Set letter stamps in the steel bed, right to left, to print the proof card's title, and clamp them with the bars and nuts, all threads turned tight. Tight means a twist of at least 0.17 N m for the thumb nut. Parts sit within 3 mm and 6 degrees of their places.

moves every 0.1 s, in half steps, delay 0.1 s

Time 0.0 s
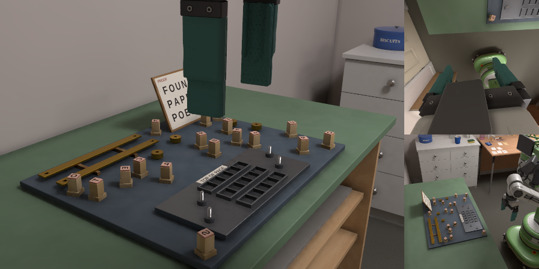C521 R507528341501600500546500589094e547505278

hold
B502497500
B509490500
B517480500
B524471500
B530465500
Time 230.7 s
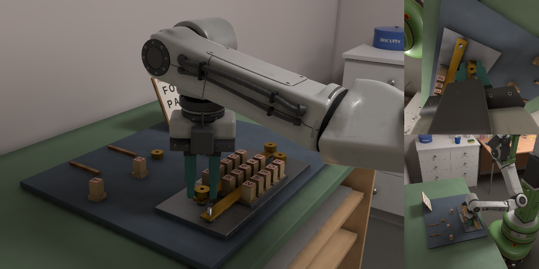C521 R501587404500600501401500510024e561539347

R499500498498606501500
R500500500498608501500e459438465
R500500500498608501500
R500500500498608501500
R500500500498608501500
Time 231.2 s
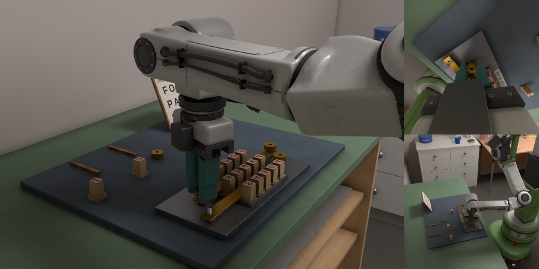C521 R500587404501600500453500588024e550524338

R500500500500608500500e460440482
R500500500500606500500
R499500498498606501500
R500500500498606501500
R500500500498608501500
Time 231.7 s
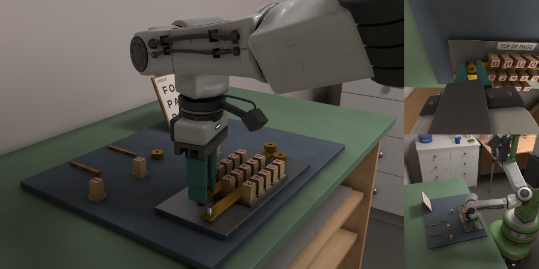C521 R500587404501600500547500588024e540509334

R500500500498608501500e463448501
R500500500501606502500
R500500500501606502500
R500500500498608501500
R500500500498608501500e465452511
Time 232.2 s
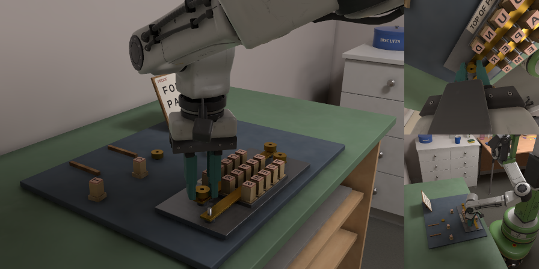C521 R500587404501600500600499510024e532496335

R500500500499606503500
R500500500501606502500e487480506
R500500500500608500500e493488503
R500500500500606500500e502502499
R500500500499606503500e502500499
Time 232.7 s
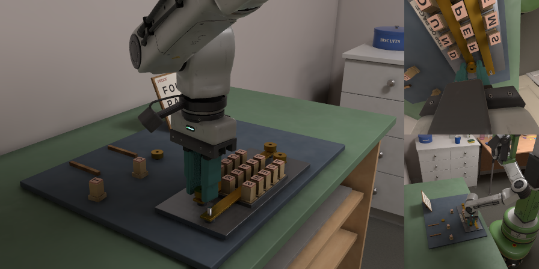C521 R500587404500600500563500422024e526488337

R500500500499606503500e502502499
R500500500500608500500e505504496
R500500500500608500500e502502499
R500500500500608500500e502502499
R500500500500600500500e500498500
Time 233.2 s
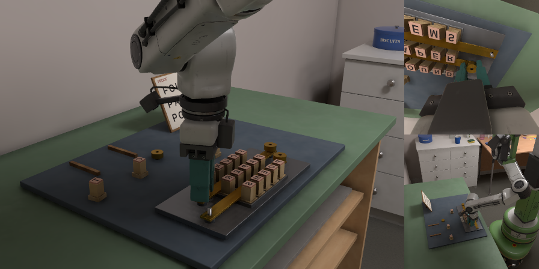C521 R500587404499600500471500404024e526488336

R500500500500562500500
R500500500500524500500
hold
hold
R500500500500500500510
R500500500500500500508
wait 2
